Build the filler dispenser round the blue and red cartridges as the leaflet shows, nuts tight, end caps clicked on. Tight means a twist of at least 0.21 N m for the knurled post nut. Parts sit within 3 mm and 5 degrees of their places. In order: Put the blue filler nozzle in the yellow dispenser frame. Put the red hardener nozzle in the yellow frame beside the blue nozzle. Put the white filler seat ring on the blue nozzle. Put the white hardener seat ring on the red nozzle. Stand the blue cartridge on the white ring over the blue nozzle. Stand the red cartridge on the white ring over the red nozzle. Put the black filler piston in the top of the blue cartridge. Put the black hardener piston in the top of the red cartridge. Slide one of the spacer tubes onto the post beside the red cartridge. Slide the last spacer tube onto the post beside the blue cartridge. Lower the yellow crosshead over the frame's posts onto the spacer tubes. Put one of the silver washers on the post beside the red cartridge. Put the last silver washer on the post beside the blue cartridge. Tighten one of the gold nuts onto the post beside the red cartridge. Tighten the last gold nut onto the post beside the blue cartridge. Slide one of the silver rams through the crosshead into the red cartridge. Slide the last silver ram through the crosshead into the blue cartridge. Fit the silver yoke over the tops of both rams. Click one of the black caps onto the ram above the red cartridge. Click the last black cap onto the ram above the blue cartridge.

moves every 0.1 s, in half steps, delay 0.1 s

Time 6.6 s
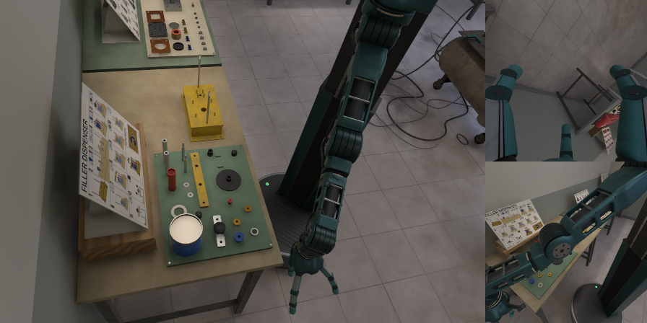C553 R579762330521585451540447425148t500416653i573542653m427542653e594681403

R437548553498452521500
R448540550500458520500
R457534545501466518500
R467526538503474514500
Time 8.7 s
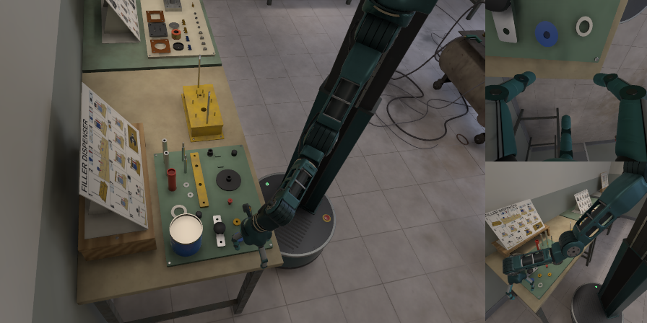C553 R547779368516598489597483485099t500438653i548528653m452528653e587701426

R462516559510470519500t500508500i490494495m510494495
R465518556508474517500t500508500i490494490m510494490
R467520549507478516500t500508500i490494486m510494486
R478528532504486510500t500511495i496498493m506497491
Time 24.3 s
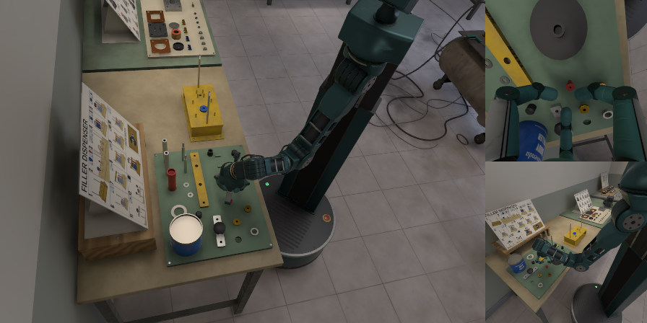C553 R526784421499600500578501437030t500477637i520511636m480512636e586752449

R504524496
hold
hold
hold
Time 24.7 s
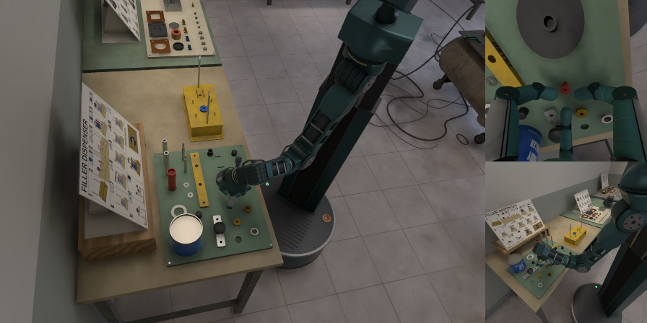C553 R528788420500600500578500438030t500477637i520511636m480512636e588753450

R499510501
R499522501
R499528501
R499526501
R497520500
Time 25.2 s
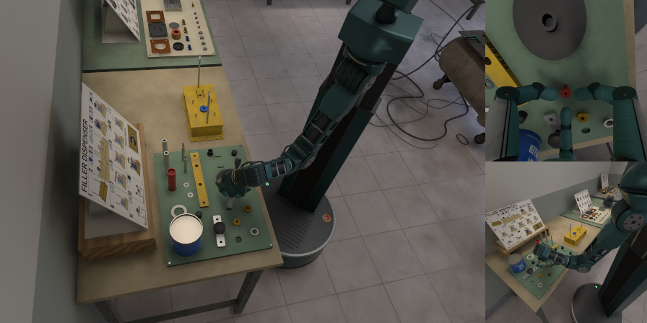C553 R527792420500600500578499438030t500477637i520511636m480512636e589754451

R500514500
hold
R501502499
hold
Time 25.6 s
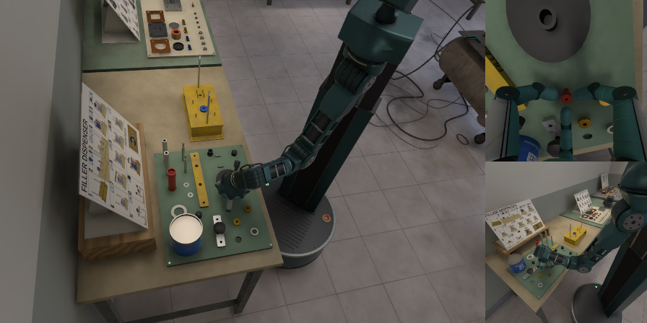C553 R527795421500600500578499438030t500477637i520511636m480512636e589754451

hold
Rt500503500i498499500m502499500
Rt500506500i496498500m504498500
Ri496498500
Rt500504500i496498500m504498500
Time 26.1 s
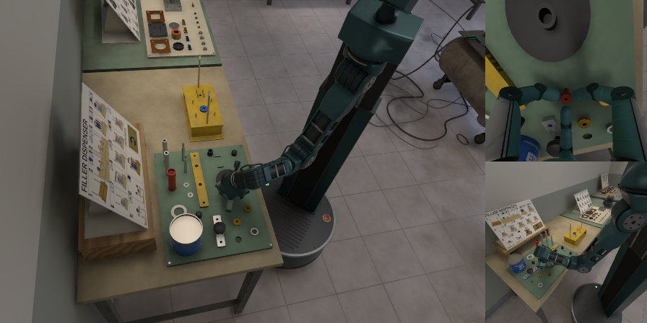C553 R527795420500600500578500438023t500481637i518510636m482510636e589754451

Rt500504500i496498500m504498500
Ri496498500m504498500
Rt500504500i496498500m504498500
Rt500504500i496498500m504498500
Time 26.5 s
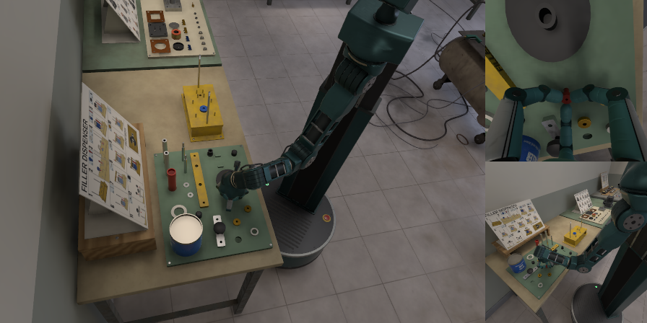C553 R527795420500600500578500438014t500485637i513508636m486508636e589754451

Rt500502500i499500500m500500501
Rt500501498i497498498m503498498
R500500500t500502497i495497496m505497496
R500486503500498500500
